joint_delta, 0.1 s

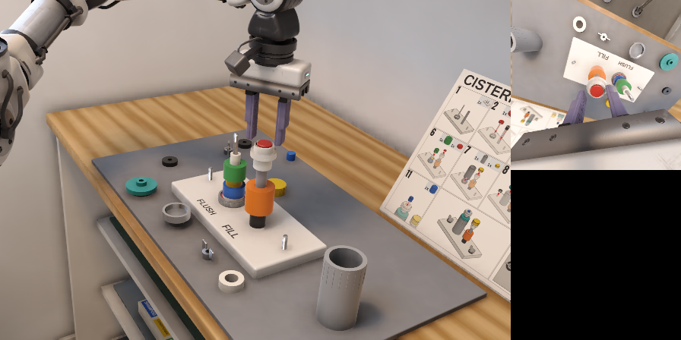R joints -51 110 76 113 66 94 -101, 656 -76 202, 0 0 -100, -57 82 0, 37. Torso joints 596. Base. Camera 161 -782 595, 50 73 -47, 84 -53 7

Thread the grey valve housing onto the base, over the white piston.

R552520507479486494450540 B500500500
